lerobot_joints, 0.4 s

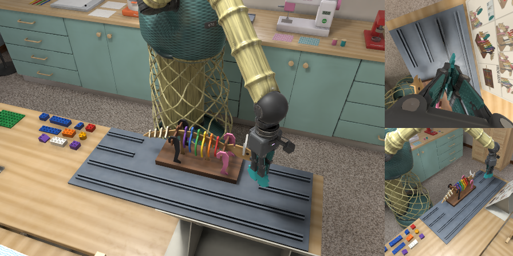R joints 124 1 2 75 -2 -48 -10, 909 -216 200, 1 1 -100, 20 -98 0, 5. Torso joints 650. Base. Camera 1408 -691 935, -68 33 -66, 45 89 -1
{"j1.pos": 124.1, "j2.pos": 0.9, "j3.pos": 1.8, "j4.pos": 75.2, "j5.pos": -2.3, "j6.pos": -48.5, "j7.pos": -9.6, "grip.pos": 5, "t1.pos": 649.7, "forward.pos": 0.0, "left.pos": 0.0, "turn_left.pos": 0.0}

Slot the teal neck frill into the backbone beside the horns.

{"j1.pos": 132.5, "j2.pos": -2.2, "j3.pos": -1.1, "j4.pos": 86.6, "j5.pos": 3.7, "j6.pos": -45.9, "j7.pos": 4.3, "grip.pos": 0, "t1.pos": 649.6, "forward.pos": 0.0, "left.pos": 0.1, "turn_left.pos": 0.0}
